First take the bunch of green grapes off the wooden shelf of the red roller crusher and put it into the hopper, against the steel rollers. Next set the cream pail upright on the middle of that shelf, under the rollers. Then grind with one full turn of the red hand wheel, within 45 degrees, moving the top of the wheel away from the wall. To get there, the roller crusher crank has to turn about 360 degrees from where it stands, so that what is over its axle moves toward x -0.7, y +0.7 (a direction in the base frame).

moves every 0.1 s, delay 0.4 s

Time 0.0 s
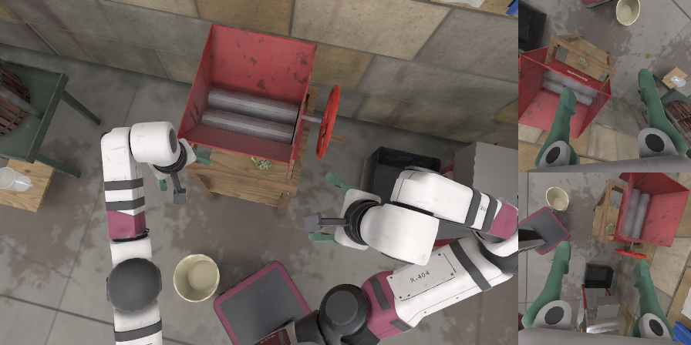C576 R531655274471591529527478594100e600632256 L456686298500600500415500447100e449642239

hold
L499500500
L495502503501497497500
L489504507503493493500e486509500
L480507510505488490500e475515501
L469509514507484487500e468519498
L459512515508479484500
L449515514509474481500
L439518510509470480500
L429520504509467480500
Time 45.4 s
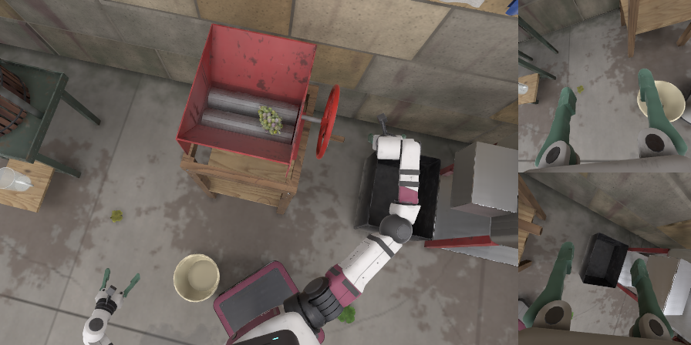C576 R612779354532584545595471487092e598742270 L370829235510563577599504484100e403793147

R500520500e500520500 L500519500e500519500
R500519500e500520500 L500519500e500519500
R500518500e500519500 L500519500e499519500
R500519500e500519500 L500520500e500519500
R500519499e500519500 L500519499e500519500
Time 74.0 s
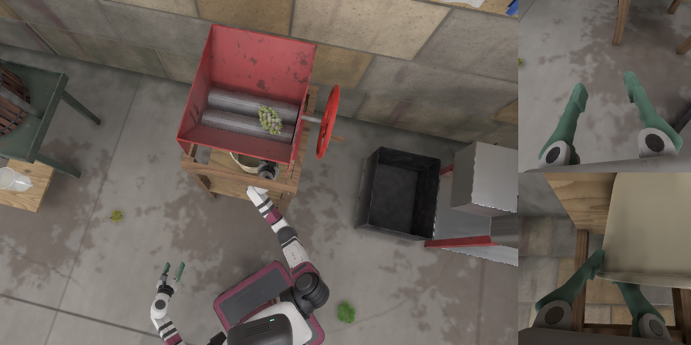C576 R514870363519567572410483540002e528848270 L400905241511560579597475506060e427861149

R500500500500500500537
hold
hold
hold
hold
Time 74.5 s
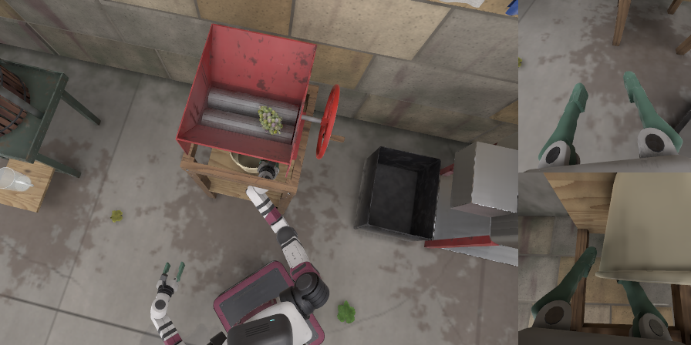C576 R514870363519567571410484539032e528848270 L400905241511560579597475506060e427861149

R500499500
R500493499503500499500
R500486498508500497500
R499481496512500496500
R498478494515500496500
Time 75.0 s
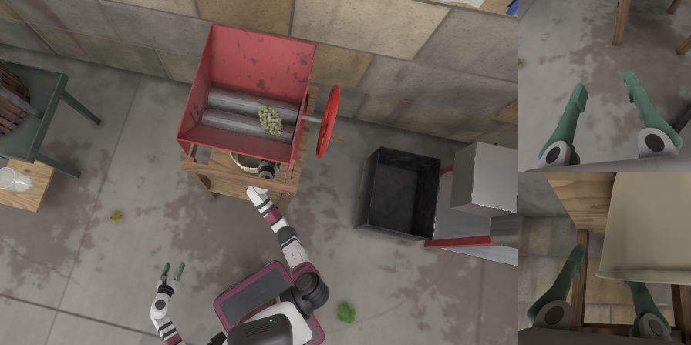C576 R514870363519567572410484540060e528848270 L400905241511560579597475506060e427861149

R498475491517500495500
R496475488517500495500
R494475486517499495500
R492477484517497495500
R490479481517496495500
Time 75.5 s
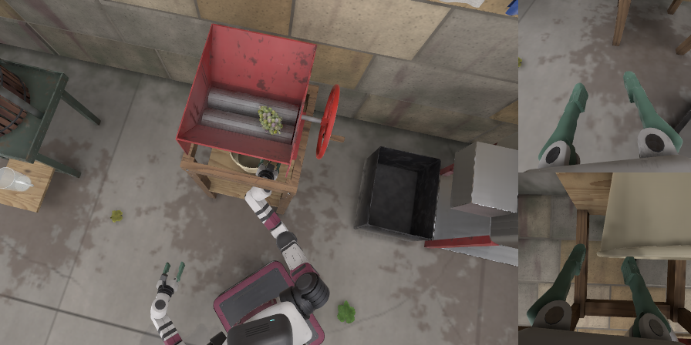C576 R513860360522550583409481536060e528852265 L400905241511560579597475506060e427861149

R489480478516495494500
R487482476516494494500
R486484474516493494500
R486485472515491494500
R486485471514490493500
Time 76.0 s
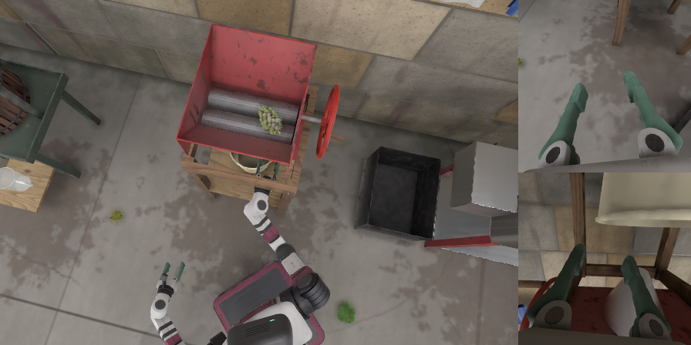C576 R509847351521520596405480525060e527859253 L400905241511560579597475506060e427861149

R488486469514490492500
R489487467513490492500
R492486465512489492500
R496484462512489492500
R503483458511490492500
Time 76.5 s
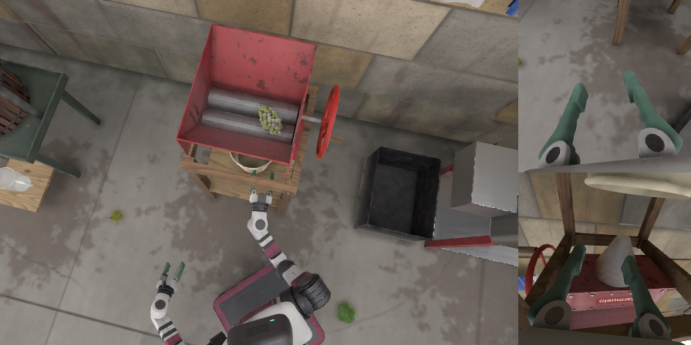C576 R502838335507490599401487505060e528865236 L400905241511560579597475506060e427861149

R511483457509491492500
R522484460506495493500
R531486465504499496500
R539488472503501499500
R544490480502502501500
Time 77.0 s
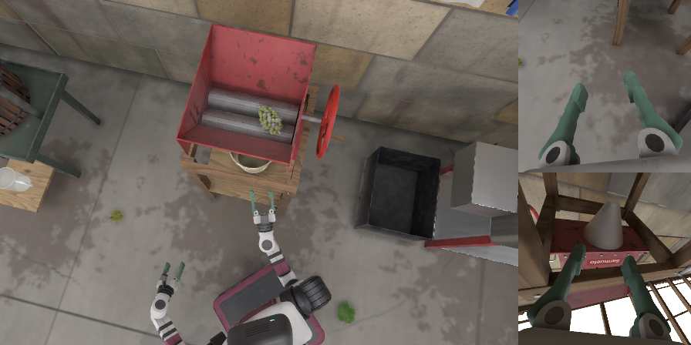C576 R501830314486470594401502486060e537868216 L400905241511560579597475506060e427861149

R543492490501503502500
R540493497500504503500
R532495500499503503500
R523497502499503503500
R513499502499502502500
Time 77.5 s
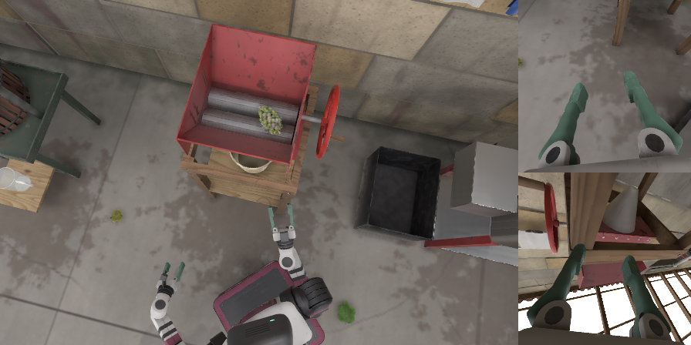C576 R521823298484466593401508486060e555865200 L400905241511560579597475506060e427861149

hold
hold
hold
hold
hold
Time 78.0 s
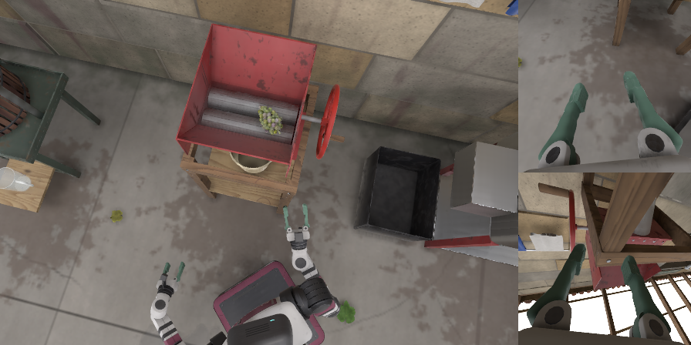C576 R534821299488467594401504489060e571862201 L400905241511560579597475506060e427861149

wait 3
R500498500 L500497500
R500494500e502493501 L500493500e500493500
R500489500e503486501 L500489500e501488501
R501485500e502483500 L501485501e501484501
R500482500e500482500 L501482500e500482500
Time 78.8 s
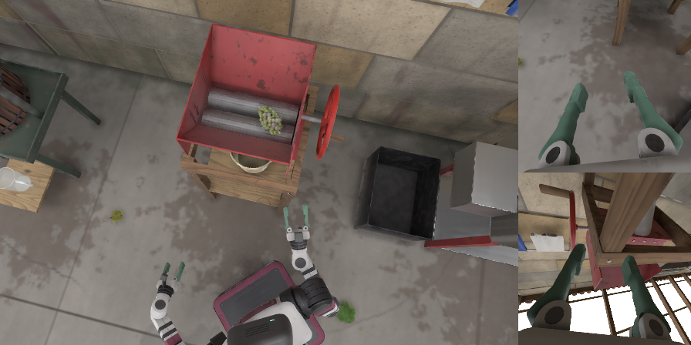C576 R534822299489467594401503490060e571862201 L400905241511560579597475506060e427861149

R500478500e498481500 L500478500e499479499
R500474500e495482501 L500475500e498478498
R500475500e496482501 L500476500e498479499
R500479500e499481500 L500479500e499480500
R500481500e500480500 L500481500e500480500
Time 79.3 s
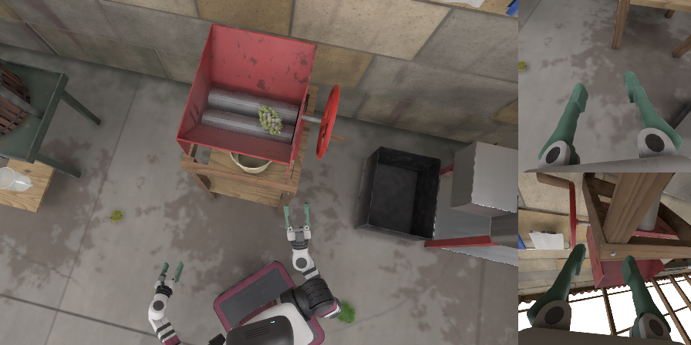C576 R534813299489467594401503490060e571855201 L401896241511560579597475506060e427854149

R500480500e500480500 L500480500e500480500
R500479500e499480500 L500479500e500480500
R500481500e501480500 L500481500e500480500
R500480500e500480500 L500481500e500480500
R500480500e500480500 L500480500e500480500
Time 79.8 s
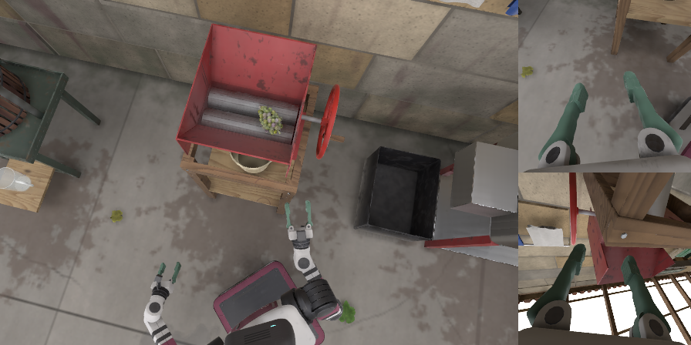C576 R534801299489467594401503490060e570844201 L401884241511560579597475506060e427843148

R500479500e499480500 L500479500e500480500
R500480500e500480500 L500480500e500480500
R500481500e501480500 L500481500e500480501
R500481500e500480500 L500480500e500480500
R500481500e500480500 L500480500e500480500
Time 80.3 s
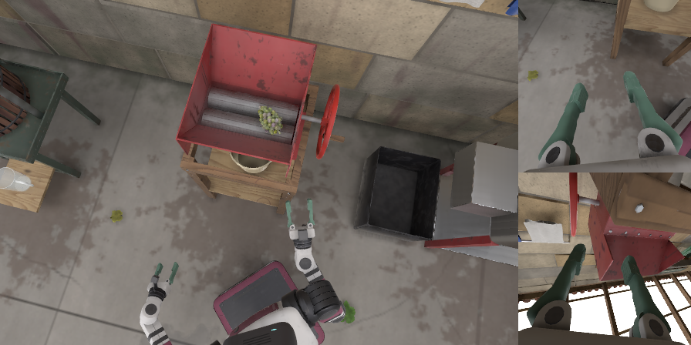C576 R534791299489467594401503490060e570833201 L401874241511560579597475506060e427831148

R500480500e500481500 L500480500e500480500
R500480500e500480500 L500481500e500481501
R500480500e500480500 L500481500e500480501
R500480500e500480500 L500480500e500480500
R500481500e501480500 L500480500e500480500
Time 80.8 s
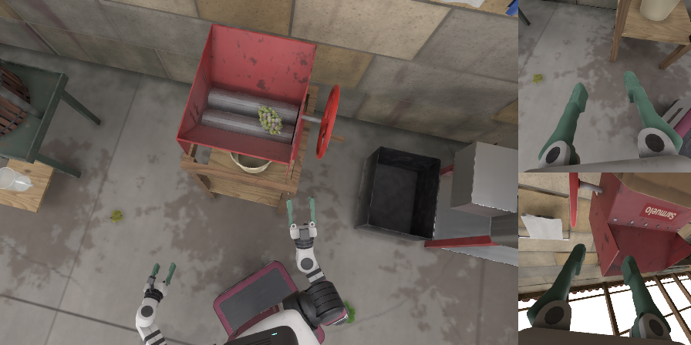C576 R534780299489467594401503490060e570822201 L400862241511560579597475506060e427820148

R500480500e500480500 L500480500e500480500
R500479500e500480500 L500480500e500480500
R500480500e501480500 L500481500e500480501
R500481500e501480500 L500481500e500480501
R500480500e500480500 L500480501e500480500
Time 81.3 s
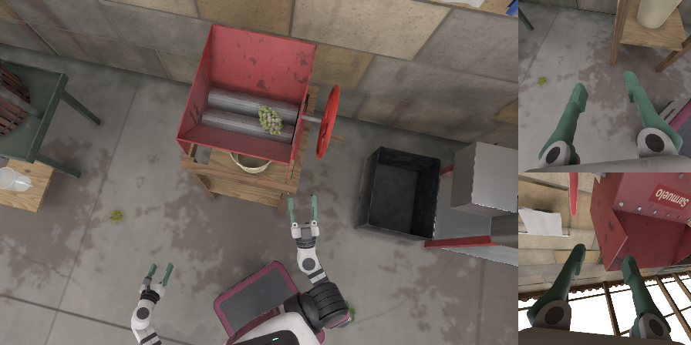C576 R534767299489467594401503490060e570811201 L400850241511560579597475506060e427809148

R500481500e501480500 L500481500e500480501
R500484500e504479500 L501484500e502481501
R500489500e506481500 L501488500e502484502
R500493500e503489500 L500493500e501490501
hold
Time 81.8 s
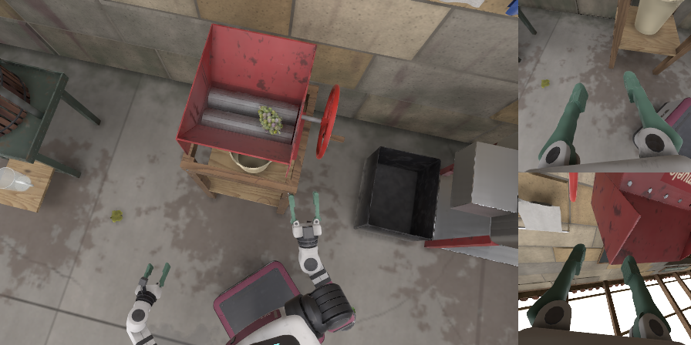C576 R534756299489467594401503490060e570799201 L400839241511560579597475506060e427798148

hold
hold
hold
R509499509499501501486
R517497519498501503500
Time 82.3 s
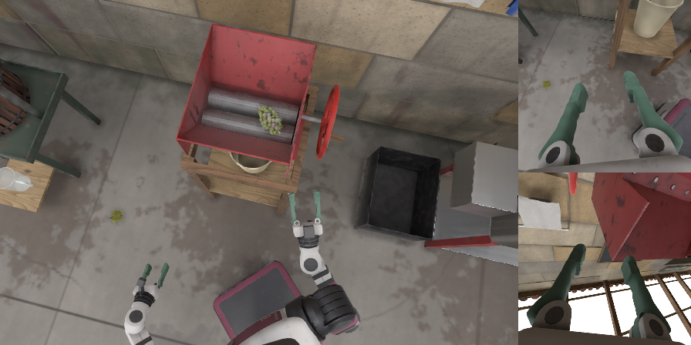C576 R534752299489467594401503490060e571791201 L401835241511560579597475506060e428791149

R520496526496501503500
R521496528494502503500
R519495528493502504500
R517494529492502504500
R515494530490503503500
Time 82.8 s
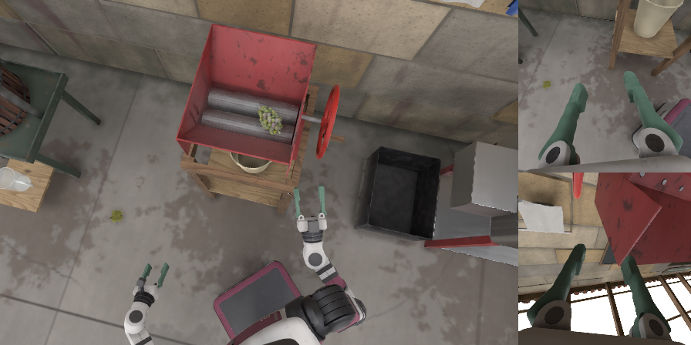C576 R539751305490469594401501490058e577791207 L400835241511560579597475506060e427791149

R513493530489503503500
R510492529488503502500
R508492528487504502500
R506492527486504502500
R505491526485504501500
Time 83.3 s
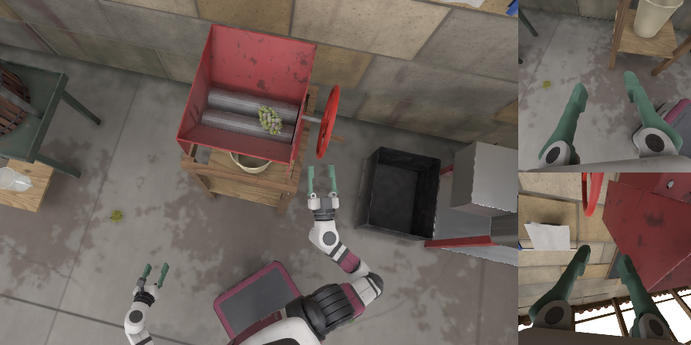C576 R548748321494483598400494493046e590784228 L401835241511560579597475506060e427791149

R504491525485505501500
R503492523485505502500
R503492521484504501500
R503491519484504501500
R504492516484504502500
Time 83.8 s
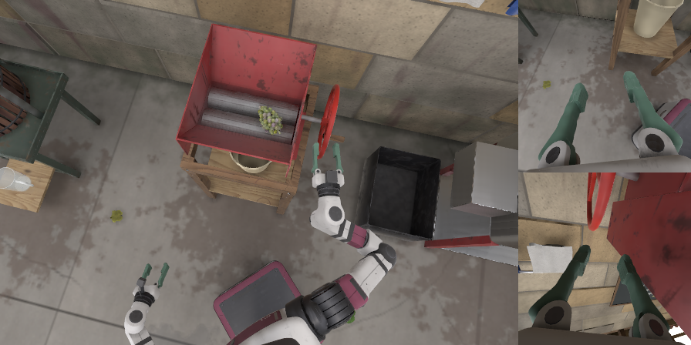C576 R551743337500509600400490501046e596768251 L401835241511560579597475506060e428791149

R505494514483503502500
R506495512483502503500
R507496511483502504500
R507499510483501504500
R508502509484500505500
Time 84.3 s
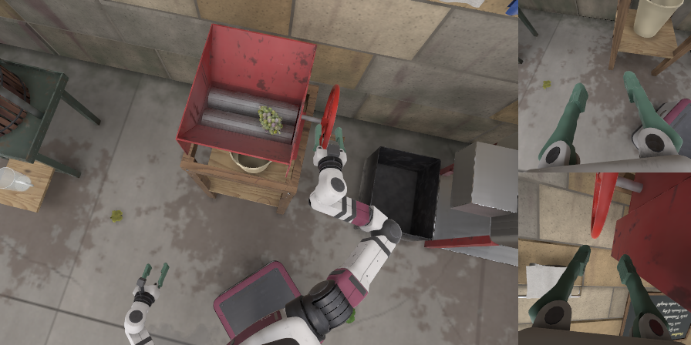C576 R553739347507538592401490512046e595751268 L400835241511560579597475506060e428791149

R508506510485499506500
R508509511487499506500
R506512513490499505500
R504512513493499504500
R502507508496500502500
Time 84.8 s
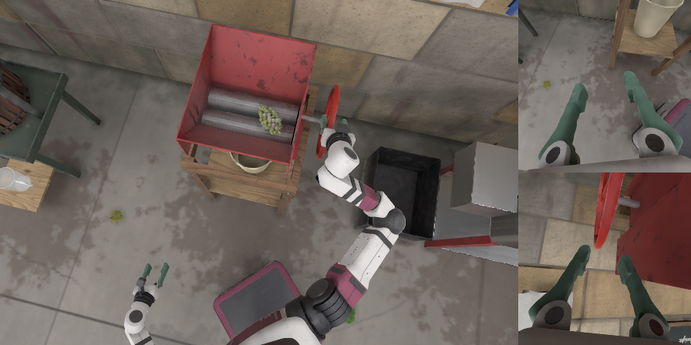C576 R557739354505566575402487518046e592737275 L400835241511560579597475506060e428791149

hold
hold
hold
R501504507500501500500
R502508515499501501500
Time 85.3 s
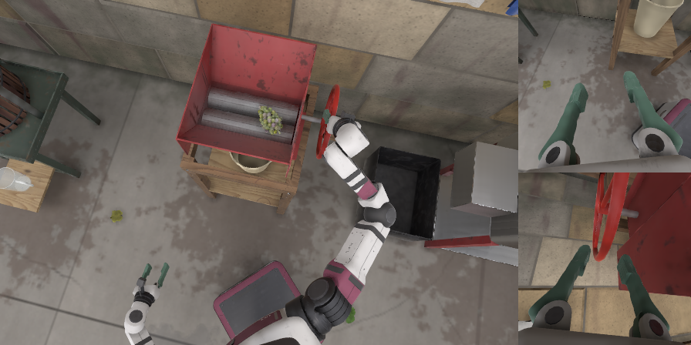C576 R559744359499577564403483518046e586737280 L401835241511560579597475506060e427791149

R501510516498501501500
R501510513
R501509511499500500500
R501508509
R500505506
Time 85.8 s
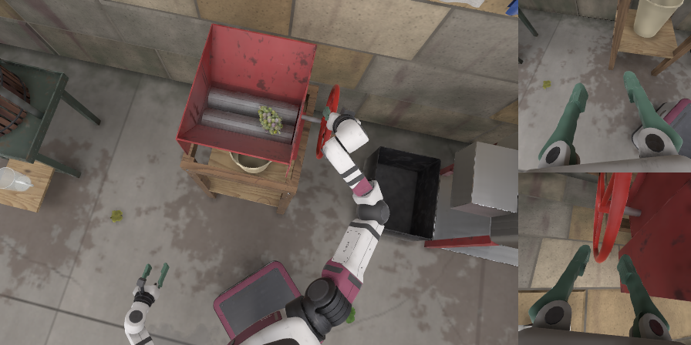C576 R560746363499578563404482520046e583740282 L401835241511560579597475506060e427791149

hold
hold
R500500499500500500462
hold
hold
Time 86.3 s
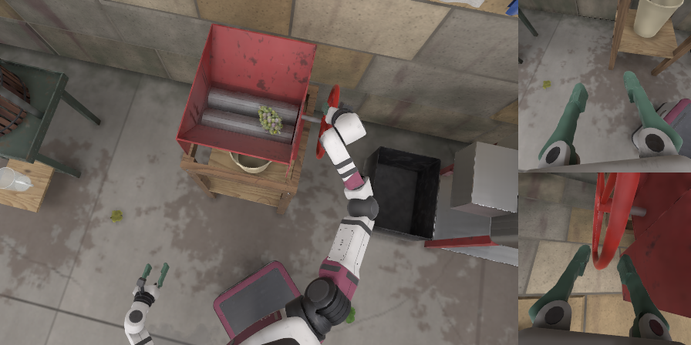C576 R560750368499579562404483520046e576742285 L400835241511560579597475506060e427791149

hold
hold
hold
hold
R500499500
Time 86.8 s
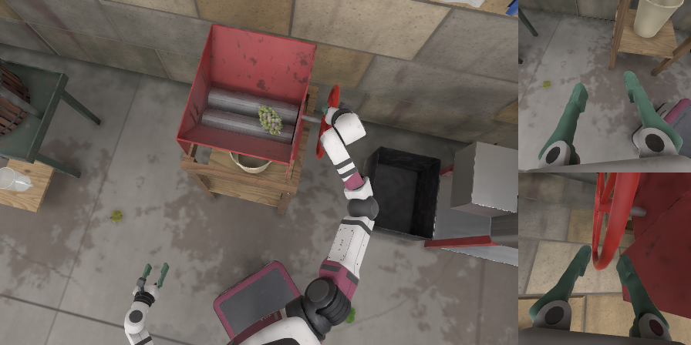C576 R560751368499579562404483520040e576743285 L401835241511560579597475506060e427791149

hold
hold
hold
hold
hold
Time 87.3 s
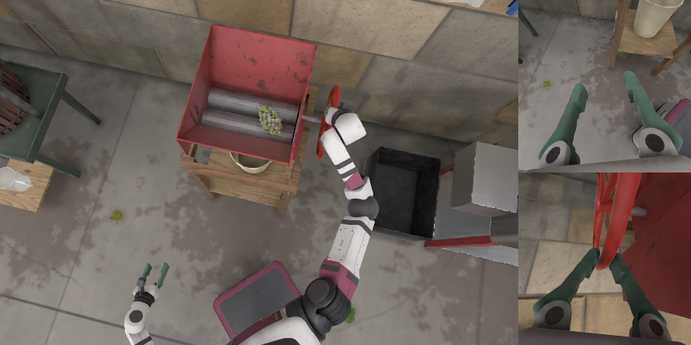C576 R560751368499579562404483520018e576743285 L401835241511560579597475506060e427791149

hold
R499498500
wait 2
R497499489504500499500
R494502477508498497500
R491507464509497497500
R489513458509497497500
R489520460509497495500
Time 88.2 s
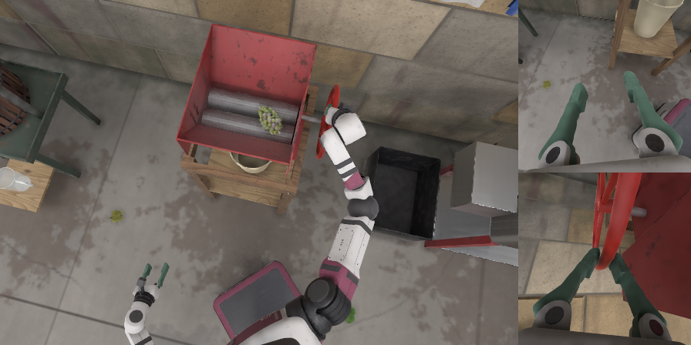C576 R560751368499578562403483520017e576743285 L401835241511560579597475506060e427791149

R489525463509497495500
R490528469509498497500
R492528476508499497500
R494529481508499497500
R495530485509499497500
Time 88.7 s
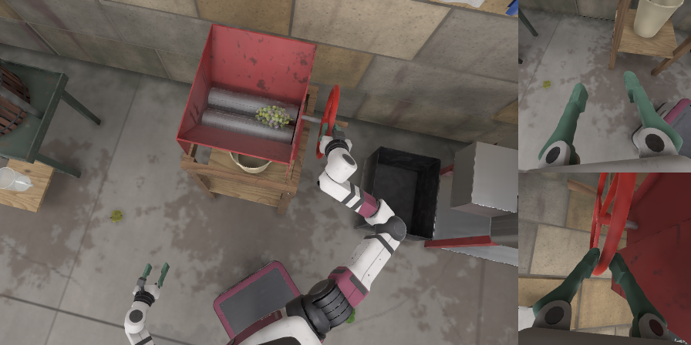C576 R557756352501561579401489510017e596745270 L401835241511560579597475506060e427791149

R496533488509500496500
R498535491510500496500
R498536496510500495500
R499538499510500495500
R500537503509500496500
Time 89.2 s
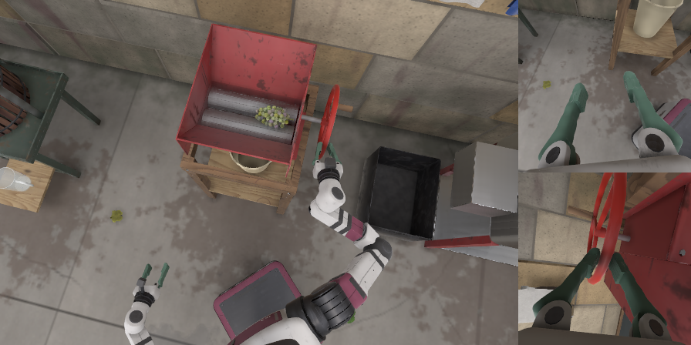C576 R554768342503541591400495506017e593769255 L401835241511560579597475506060e427791149

R501534507507501497500
R502532509505501497500
R502531512504500497500
R502528513504500498500
R502526515504500498500
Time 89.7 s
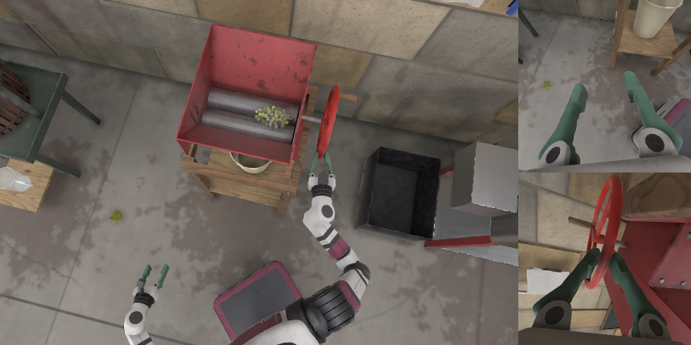C576 R554780339506517598400502506017e581788237 L401834240511559580597475505060e427791149

R502525516503500498500
R502524518503499498500
R503523520504499498500
R504523521504500498500
R506522524505501497500
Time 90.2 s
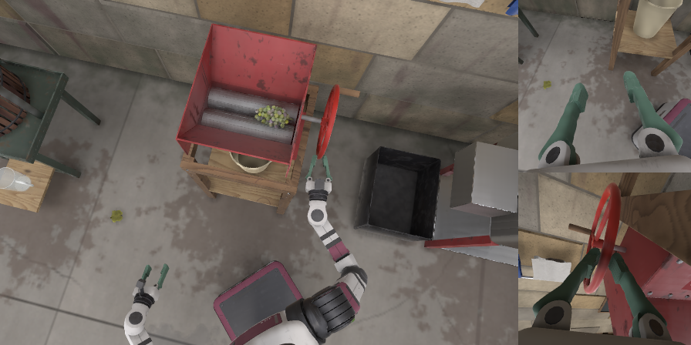C576 R554789340508501600401507508017e579790234 L400834240511559580597475505060e427791149

R506521526506501497500
R505518526506501498500
R503515523505500498528
R502509518502499499500
hold
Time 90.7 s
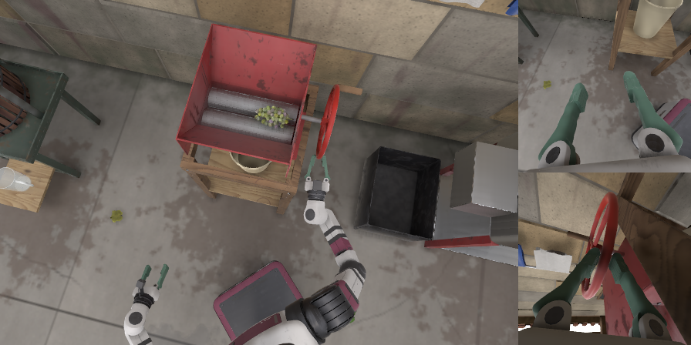C576 R555797343508485599401511509018e578789238 L400834240511559580597475506060e427791149

hold
R501502512
R501502502
R501499497
hold
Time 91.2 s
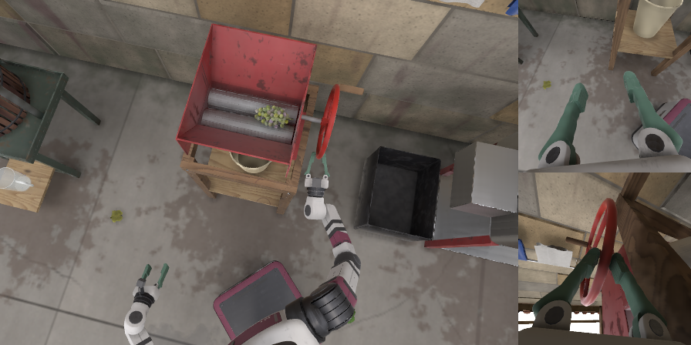C576 R555801348507477597401512510020e574789245 L400834241511560580597475505060e427791149

hold
hold
R500500500
hold
R499500500
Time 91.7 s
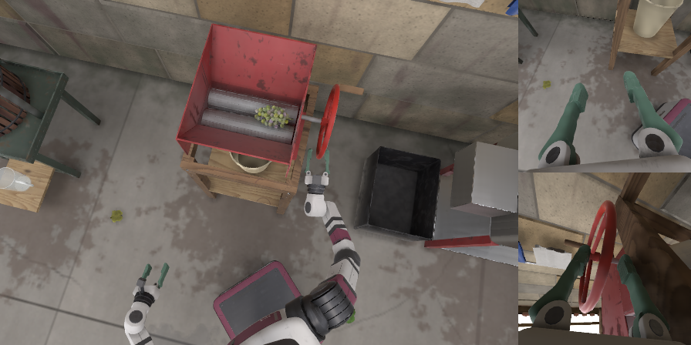C576 R556802350507479597401512510046e573788247 L401835241511560579597475506060e428791149

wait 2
R500501500
hold
R499501500
hold
R500500500
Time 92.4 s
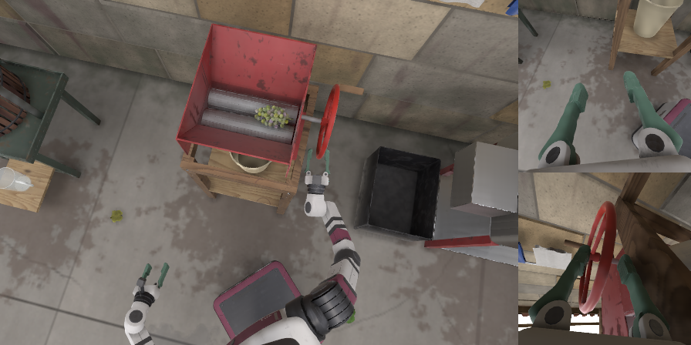C576 R556802350507479597401512510046e574788246 L401835241511560579597475506060e427791149

hold
R499500493
R498500481498500501500
R497497471495500502500
R498491467493500502500
R501483469493499503500
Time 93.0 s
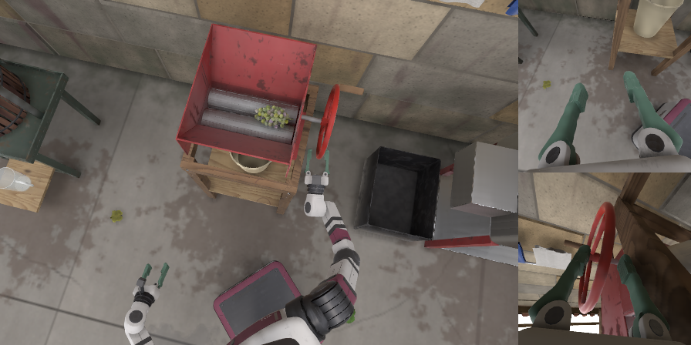C576 R556802350507479597401512510046e573788247 L400835241511560579597475506060e427791149

R503475473494499505500
R505470480496498506500
R506467486497498505500
R507467491497499505500
R506467495497499505500
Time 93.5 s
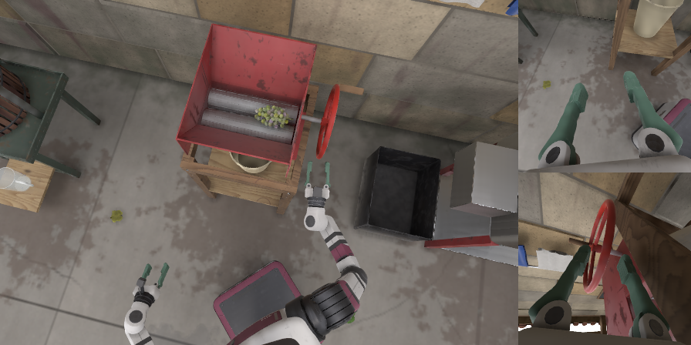C576 R555798335507489599401509508046e580789230 L401835241511560579597475506060e427791149

R505467499497499505500
R504468503496499505500
R503469506495500505500
R501470509494501504500
R498471513493502504500
